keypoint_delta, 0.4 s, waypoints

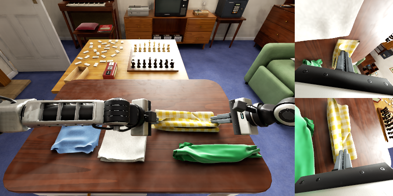R 256 420 296, -49 76 42, 0 -48 88, 2. L 29 420 292, 50 76 42, 0 -48 88, 2. Base. Head 0 46. Camera 1275, 0 72 70, 100 0 0

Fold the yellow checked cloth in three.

R500473527500504487500502496 L500473527501501497500504488 B500500500
